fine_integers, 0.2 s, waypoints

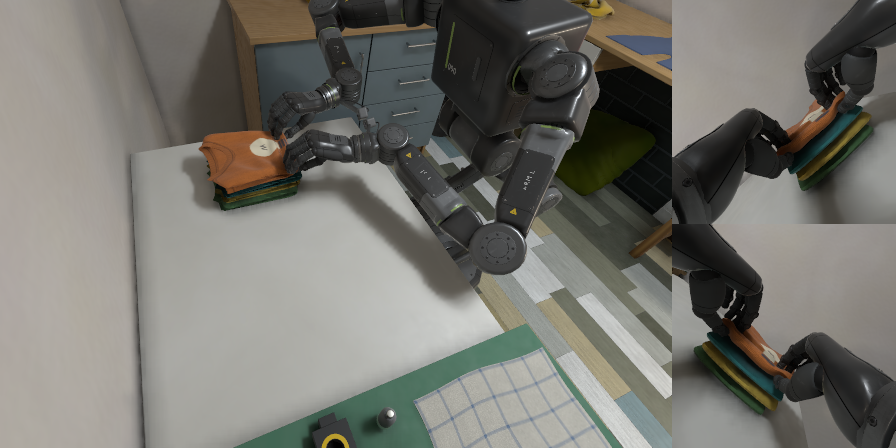R 538 -57 837, 69 15 -71, 66 27 70, 6, tips 17 38 123, 21 60 125, 4 59 125, -12 57 121, -28 59 109. L 535 59 837, 70 -12 -71, -67 23 -70, 8, tips 15 -38 123, 21 -61 125, 4 -60 125, -12 -58 121, -29 -60 109. Base. Camera 684 651 1364, -27 -58 -77, -94 33 7
53825,-5663,83651,14524,20463,7684,649,1698,3836,12334,2094,6026,12534,409,5944,12482,-1234,5667,12134,-2802,5880,10922,53458,5857,83662,-14977,20010,-7504,773,1508,-3785,12318,2121,-6089,12545,439,-6026,12526,-1226,-5799,12131,-2864,-6040,10937,0,0,0

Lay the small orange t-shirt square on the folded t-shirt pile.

53578,-5694,83733,14570,20509,7669,2265,1444,2696,12443,2091,6463,12548,407,6472,12500,-1234,6452,12135,-2752,6542,10921,53150,5834,83747,-15077,20101,-7464,2294,1499,-2691,12431,2121,-6515,12550,389,-6554,12546,-1226,-6422,12137,-2790,-6638,10936,-6,-1,1
